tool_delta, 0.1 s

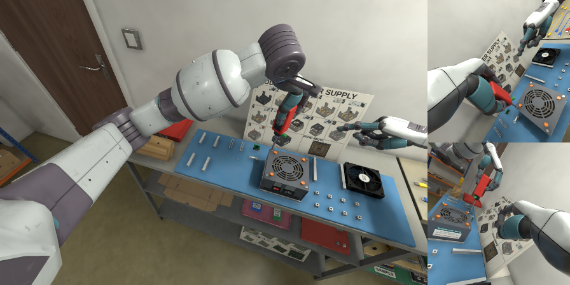R 493 471 416, -34 88 33, -63 -48 61, 0, tips 44 96 117, 40 136 149, 7 50 80. L 235 387 458, -2 100 2, -76 0 -65, 36, tips 21 -28 153, 30 -84 154, 6 -85 154. Base. Head 14 48. Camera 1517, 0 75 67, 100 0 0

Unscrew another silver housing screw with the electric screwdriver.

R499500501500500500500t500500500i500500501m500500500 L499500509499500500485t502471492i500518495m500511497 B500500500
